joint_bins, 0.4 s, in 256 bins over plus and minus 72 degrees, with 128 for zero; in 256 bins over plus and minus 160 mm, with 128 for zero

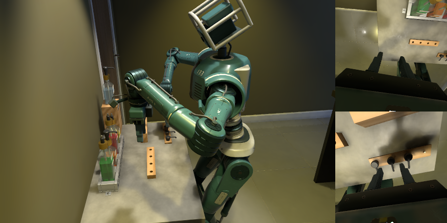R joints 88 51 -117 134 69 -71 78, 295 -179 90, 0 0 -100, 15 -99 0, 46. L joints 103 80 -79 121 105 -109 44, 338 345 331, 0 0 -100, 0 -100 0, 46. Torso joints 443. Base. Camera 168 1142 821, 8 -89 -45, -100 -7 -3

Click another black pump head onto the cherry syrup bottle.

124 127 127 125 124 130 128 108 128 128 128 128 128 128 128 107 128 128 128 128
